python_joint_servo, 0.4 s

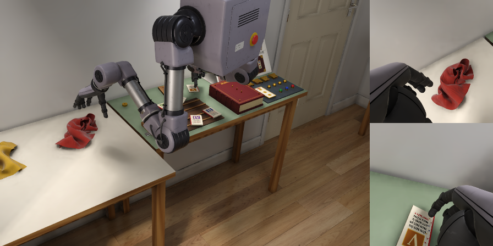R joints 0 16 83 -10 -62 55, 444 -448 45, -5 6 -100, 66 -75 -8, 42, tips 15 7 120, 24 86 121, 5 44 74, -11 40 66, -27 38 60. L joints -14 9 138 6 -87 6, 370 290 237, 0 0 -100, -100 0 0, 96, tips 15 12 123, 26 -105 124, 5 -106 125, -16 -106 122, -40 -102 103. Torso joints 677. Base. Camera -693 1082 1039, 51 -66 -55, -77 -64 4
right.servo_j([-0.001, 0.275, 1.441, -0.178, -1.075, 0.962])
right.gripper.move(0.042)
right.move_thumb(0.015, 0.007, 0.120)
right.move_index(0.024, 0.086, 0.121)
right.move_middle(0.005, 0.044, 0.074)
right.move_ring(-0.011, 0.040, 0.066)
right.move_little(-0.027, 0.038, 0.060)
left.servo_j([-0.243, 0.152, 2.408, 0.097, -1.514, 0.113])
left.gripper.move(0.096)
left.move_thumb(0.015, 0.012, 0.123)
left.move_index(0.026, -0.105, 0.124)
left.move_middle(0.005, -0.106, 0.125)
left.move_ring(-0.016, -0.106, 0.122)
left.move_little(-0.040, -0.102, 0.103)
torso.move(0.677)
base.move(0.000, 0.000, 0.000)

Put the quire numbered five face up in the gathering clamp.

right.servo_j([-0.054, 0.412, 1.478, 0.251, -0.843, 0.349])
right.gripper.move(0.043)
right.move_thumb(0.015, 0.006, 0.120)
right.move_index(0.024, 0.087, 0.121)
right.move_middle(0.005, 0.044, 0.075)
right.move_little(-0.027, 0.038, 0.059)
left.servo_j([-0.243, 0.152, 2.408, 0.096, -1.514, 0.113])
